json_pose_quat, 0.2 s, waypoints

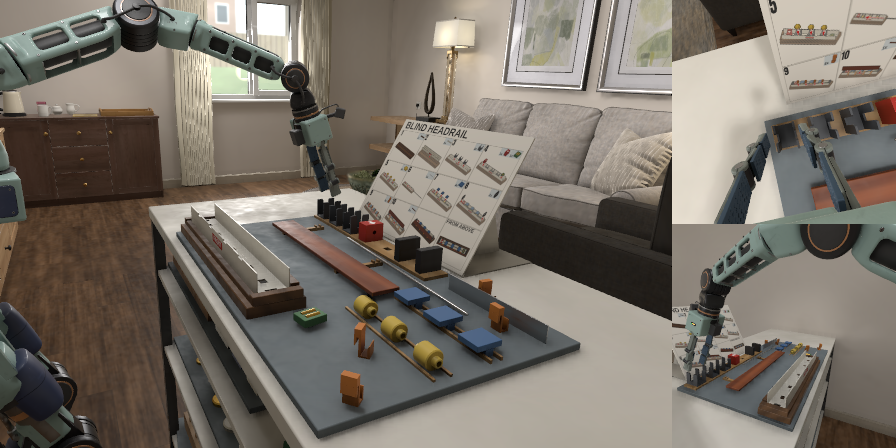R 759 -145 102, 33 -6 -94, -16 -99 0, 50. Base. Camera -3 -1137 371, 60 75 -28, 79 -62 2
{"arm": {"position": [0.759, -0.145, 0.102], "rotation": [0.015, 0.982, -0.081, 0.168], "gripper": 0.050}, "base": [0.000, 0.000, 0.000]}

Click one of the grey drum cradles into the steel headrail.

{"arm": {"position": [0.762, -0.146, 0.101], "rotation": [0.014, 0.980, -0.088, 0.176]}}
